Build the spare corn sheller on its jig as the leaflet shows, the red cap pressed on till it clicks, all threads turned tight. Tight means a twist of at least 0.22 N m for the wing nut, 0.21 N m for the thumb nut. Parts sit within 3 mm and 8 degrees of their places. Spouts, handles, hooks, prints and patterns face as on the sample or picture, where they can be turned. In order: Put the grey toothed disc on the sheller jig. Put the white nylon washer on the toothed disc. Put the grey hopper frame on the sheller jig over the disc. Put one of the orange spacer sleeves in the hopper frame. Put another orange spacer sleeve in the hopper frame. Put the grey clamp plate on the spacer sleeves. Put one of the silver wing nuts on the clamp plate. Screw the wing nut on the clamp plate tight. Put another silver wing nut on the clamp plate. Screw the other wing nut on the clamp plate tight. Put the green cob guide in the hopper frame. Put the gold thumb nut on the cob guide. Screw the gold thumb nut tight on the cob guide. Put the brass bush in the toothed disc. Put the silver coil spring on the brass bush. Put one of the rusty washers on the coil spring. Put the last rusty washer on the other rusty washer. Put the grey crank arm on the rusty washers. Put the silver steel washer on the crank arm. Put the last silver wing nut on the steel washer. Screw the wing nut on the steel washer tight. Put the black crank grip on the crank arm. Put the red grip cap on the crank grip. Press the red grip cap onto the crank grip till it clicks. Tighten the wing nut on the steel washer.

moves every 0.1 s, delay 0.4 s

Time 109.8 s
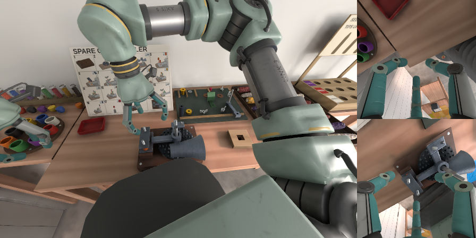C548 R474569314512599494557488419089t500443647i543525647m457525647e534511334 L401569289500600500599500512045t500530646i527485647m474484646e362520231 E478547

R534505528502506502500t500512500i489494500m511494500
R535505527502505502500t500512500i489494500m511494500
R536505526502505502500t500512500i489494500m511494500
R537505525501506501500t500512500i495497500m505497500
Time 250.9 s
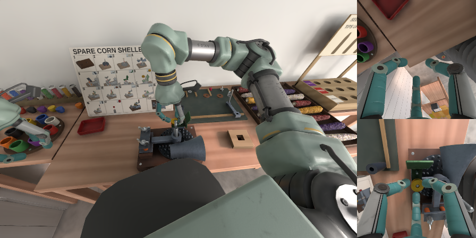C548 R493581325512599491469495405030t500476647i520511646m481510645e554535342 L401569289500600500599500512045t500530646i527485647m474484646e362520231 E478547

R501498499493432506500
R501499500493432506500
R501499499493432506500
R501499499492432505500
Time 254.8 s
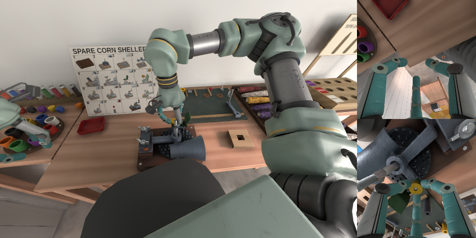C548 R494584324511599491457512589024t500479646i517509645m484511645e557520338 L401569289500600500599500512045t500530646i527485647m474484646e362520231 E478547

R501499499508568494500e498511504
R500499499508568494500
R500499499508568495500
R500499499508568495500
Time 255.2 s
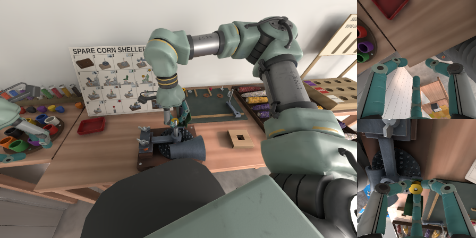C548 R494584324511599492542503591024t500480645i516510645m483511646e557522339 L401569289500600500599500512045t500530646i527485647m474484646e362520231 E478547

R500499499508569495500
R500499499507569494500t500505499i491494496m510491494
R500499499507569494500
R500499499507568494500
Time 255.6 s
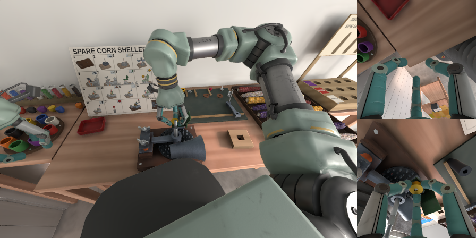C548 R494584324511599492594492534024t500480645i516511645m483511646e557526340 L401569289500600500599500512045t500530646i527485647m474484646e362520231 E478547

R500499499508568494500i490493495
R500499499508568494500
R500499500508568494500
R501499500507568494500e497517504
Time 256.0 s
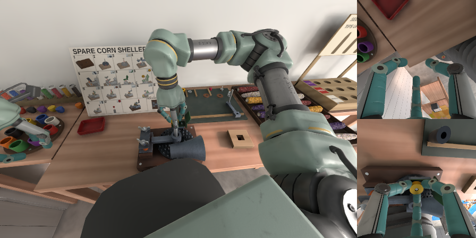C548 R494584324511599492589487456024t500481645i517511646m483511646e556529341 L401569289500600500599500512045t500530646i527485647m474484646e362520231 E478547

R501499500507568494500t500505498i489494494
R501499500507568494500
R501500500508568494500
R501500500508569494500
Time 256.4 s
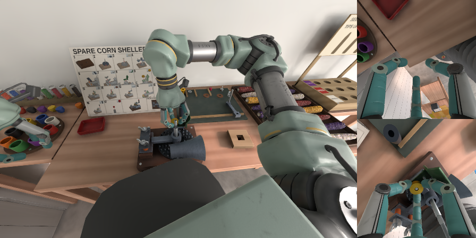C548 R494584324511599492531489405024t500480645i518510646m484511645e555533342 L401569289500600500599500512045t500530646i527485647m474484646e362520231 E478547

R501499500508569494500m507491495
R502499500507569494500
R502499500507568494500
R502499500507568494500
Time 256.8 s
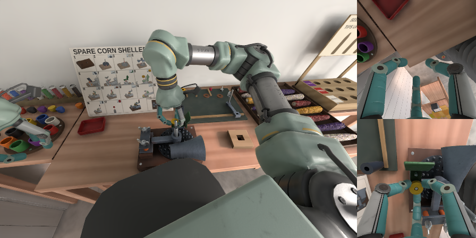C548 R494584324512599492463496407024t500480645i517510646m484511645e554538343 L401569289500600500599500512045t500530646i527485647m474484646e362520231 E478547

R502499500506556495500t500507497i490496495m506492497
R502499499504536497500
R502499499
hold
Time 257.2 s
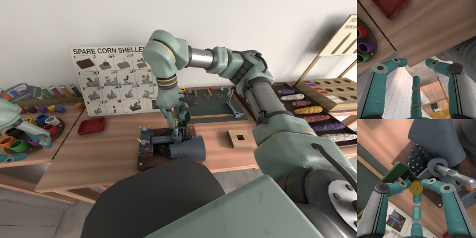C548 R494584324512599491408507461024t500479646i517509646m484510644e553544344 L401569289500600500599500512045t500530646i527485647m474484646e362520231 E478547

hold
hold
Rt500504498i496498498m504496498
Rt500501500i499500500m501500500
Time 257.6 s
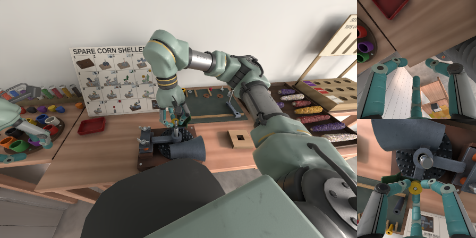C548 R494584324511599491403513521024t500478646i516509645m483509645e552547344 L401569289500600500599500512045t500530646i527485647m474484646e362520231 E478547

R501498500499488501500t500499500i501501500m499501500
R501495500497467503500t500499500
R501493501494447504500e502486499
R500492501493436505500e502481498
R500493501492433505500e502482498
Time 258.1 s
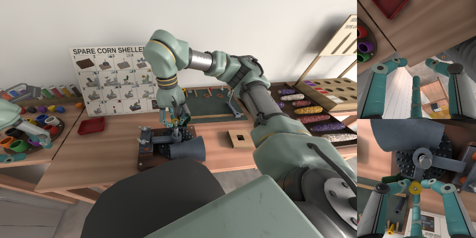C548 R494584324511599491403513521026t500477646i517510645m483510645e552547344 L401569289500600500599500512045t500530646i527485647m474484646e362520231 E478547

R500495500492432506500i499498499
R501497499492432506500
R501498499493432506500i501500501m499501501
R501499499493432506500i502502501m498501501
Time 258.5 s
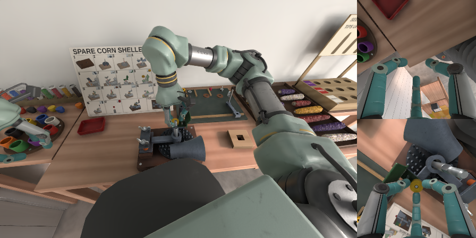C548 R493582325512599491407508464028t500476646i518511645m482510645e553543343 L401569289500600500599500512045t500530646i527485647m474484646e362520231 E478547

R501499499493432506500t500499500i503502501m497502501
R501499499492432506500
R501499499492432506500i502501501m498501501
R501499500492432506500
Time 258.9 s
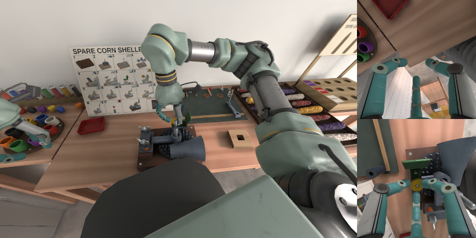C548 R493582325512599491451498413027t500476646i518510645m482510645e554536342 L401569289500600500599500512045t500530646i527485647m474484646e362520231 E478547

R501499500493432506500
R501498499493432506500
R501498499493432506500
R501499499493432505500
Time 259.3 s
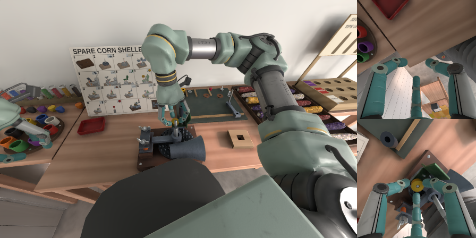C548 R493582325512599492537488408033t500475646i521512646m479512646e555531341 L401569289500600500599500512045t500530646i527485647m474484646e362520231 E478547

R501499499493432505500
R501499499492432506500
R501499499492432506500
R501499500492432506500
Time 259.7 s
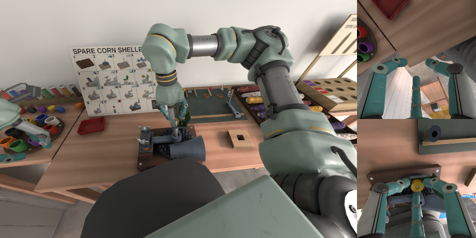C548 R493581325511599492592487462033t500475646i521512647m479512647e556527340 L401569289500600500599500512045t500530646i527485647m474484646e362520231 E478547

R501499499493432506500
R501499499493431506500
R501498499492432506500
R501499500492432505500
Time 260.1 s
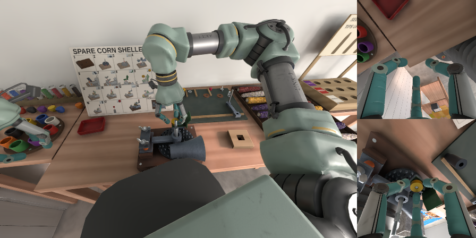C548 R493582325511599492592493539033t500475646i521512647m479512647e557524339 L401569289500600500599500512045t500530646i527485647m474484646e362520231 E478547

R501499500492432505500
R501500499493432506500
R501502498493432506500
R502505498492432506500
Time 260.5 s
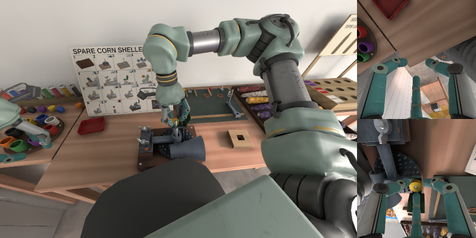C548 R493582325511599492536504593033t500475646i521512647m479512647e557521338 L401569289500600500599500512045t500530646i527485647m474484646e362520231 E478547

R502506498492432505500
R502505498493443505500
R501502498496464503500
hold
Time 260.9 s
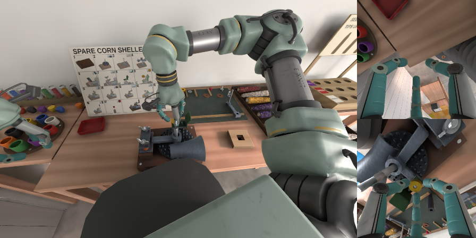C548 R493582325511599492460512591033t500475646i521512647m479512647e557519337 L401569289500600500599500512045t500530646i527485647m474484646e362520231 E478547

R501499499
hold
hold
Rt500504500i496498500m504498500
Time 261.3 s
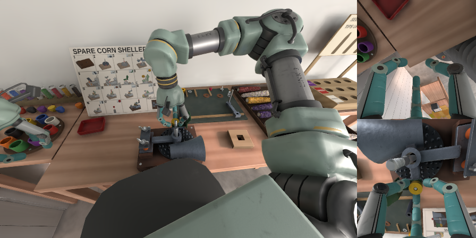C548 R494584324511599491415514551034t500475646i521512647m479512647e557519337 L401569289500600500599500512045t500530646i527485647m474484646e362520231 E478547

hold
Rt500502500i497498499m503498499
Rt500504498i495497497m506497497
Rt500506497i493496496m508495496
hold
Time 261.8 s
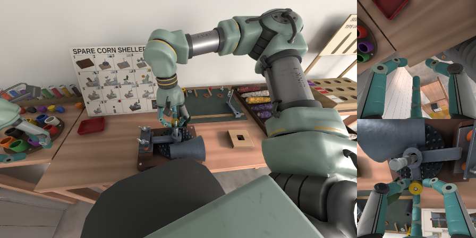C548 R494584324511599491415514550030t500477647i520512647m480511647e557519337 L401569289500600500599500512045t500530646i527485647m474484646e362520231 E478547

R501499499502512499500t500506498i493496498m508495497
R501499499504533498500
R501499499506553496500
R501499499507564495500e500511504
R500499499507567494500
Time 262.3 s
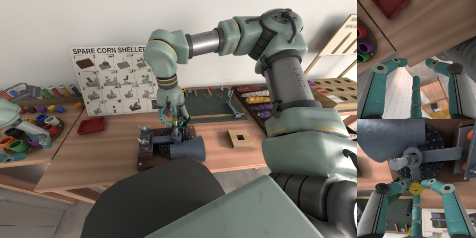C548 R494584324511599491415514550025t500478646i517510645m482510646e557519337 L401569289500600500599500512045t500530646i527485647m474484646e362520231 E478547

R500499499508568494500
R500499499508568494500
R501499499508568495500
R501500499508568495500t500506498i494496497m510493495
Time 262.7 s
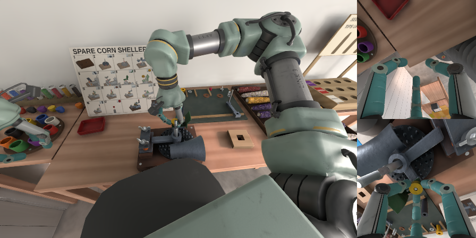C548 R494584324511599491457513589025t500479646i516510646m482511647e557520338 L401569289500600500599500512045t500530646i527485647m474484646e362520231 E478547

R501500499508568495500t500507497i492495496m511492494
R500500499508568494500t500506498i493496497m509493495
R500500499508569494500t500506498i491495496m510492494
R500499499507569494500t500507497i490494495m512492493
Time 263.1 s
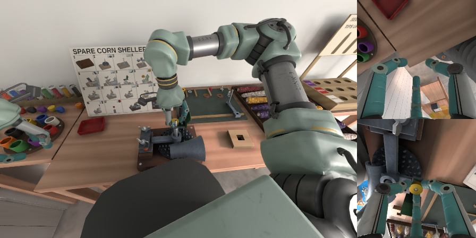C548 R494584324511599492533504594025t500479646i516510646m482511647e557523339 L401569289500600500599500512045t500530646i527485647m474484646e362520231 E478547

R500499499507568494500m513491493
R500499499508568494500i489493494
R501499499508568494500t500505499i491494495m511493494
R501499499508568494500t500503499i491495496m509493495
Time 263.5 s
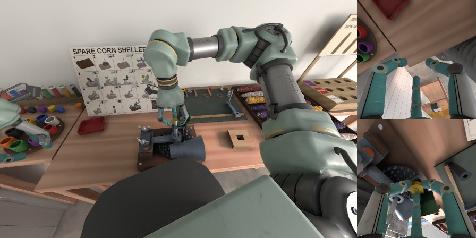C548 R494584324511599492590493543024t500480645i516510646m482511647e557525340 L401569289500600500599500512045t500530646i527485647m474484646e362520231 E478547

R501499499508568495500i492495496m508494495
R501500500508568494500t500503499i491496496
R500499500508569494500m507494496e496516504
R500499500507569494500
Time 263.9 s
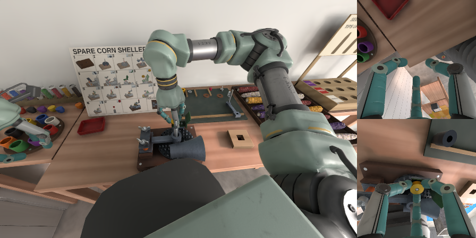C548 R494584324511599492596487475024t500481645i517510646m483511647e556528341 L401569289500600500599500512045t500530646i527485647m474484646e362520231 E478547

R501499499507569495500t500504499i489496495m507494496
R501499499507568495500
R501499499508568494500m506495497
R501499499507568494500t500504499
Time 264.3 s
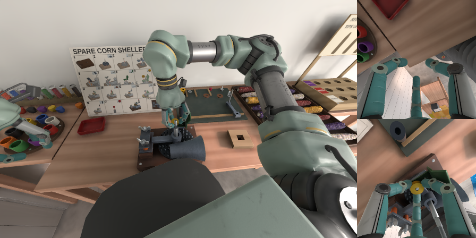C548 R494584324512599492540488409025t500480645i518510647m483510646e556532342 L401569289500600500599500512045t500530646i527485647m474484646e362520231 E478547

R501500499507568494500
R501499499507568494500m506496498
R501500499507568494500
R501500499508568494500
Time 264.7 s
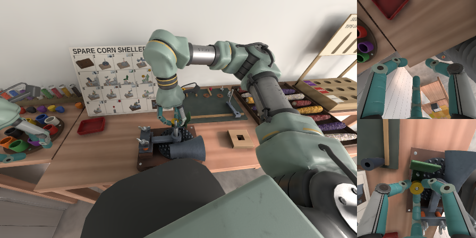C548 R494584324511599492472495404025t500480646i518510647m483510645e555537343 L401569289500600500599500512045t500530646i527485647m474484646e362520231 E478547

R501500499508568494500
R501499499506556495500t500506497
R501499499503536497500t500507497i489496495m508496497
Rt500508496i488496494m510496496e498509501
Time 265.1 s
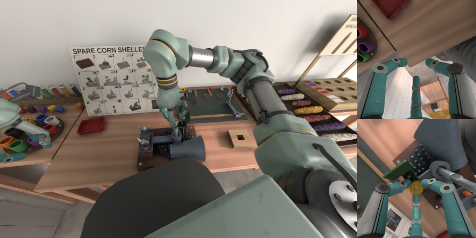C548 R494584324511599491408507461025t500479646i517509646m483509645e554542343 L401569289500600500599500512045t500530646i527485647m474484646e362520231 E478547

Rt500506498i491498496m506497498
hold
Ri491497496
Rm507498498
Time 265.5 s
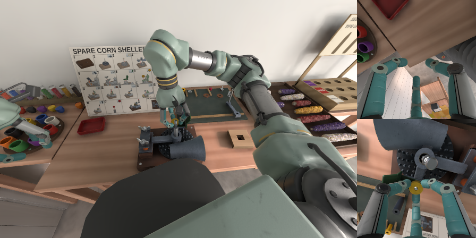C548 R494584324511599491403513520024t500479646i517509646m483509645e552547344 L401569289500600500599500512045t500530646i527485647m474484646e362520231 E478547

Rt500504498i493498497m505498498
Rt500502499i498499499m502499499
Rt500499500i501500500m499500500
Rt500498500i502501500m498501500
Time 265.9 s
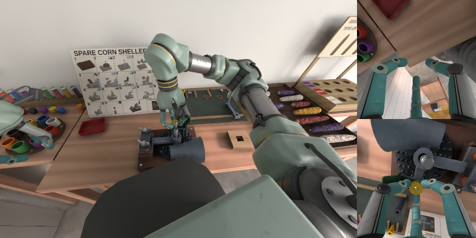C547 R496587327511599491403513521025t500479647i517510646m482509646e554551346 L403572291500600500599500512045t500530646i527485647m474484646e364522234 E478547

Rt500498500
Ri501501500
R501499499500496500500
R500497500498477502500
R500494501496455504500
R500492501493437506500
R500492502492430506500
R501494501492428506500m501500500
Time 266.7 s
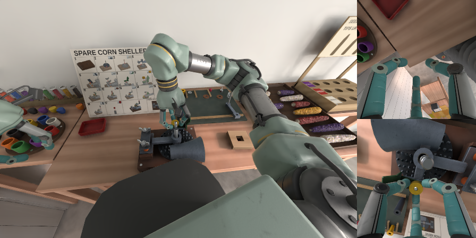C547 R496587326511599491403513521030t500476647i519511646m480510646e554550346 L403571291500600500599500512045t500530646i527485647m474484646e364522234 E478547

R501496500492428506500i501501501m500501501
R501498499492428506500
R501499499492428506500i502501501m499501501
R501499499492429506500e502488498
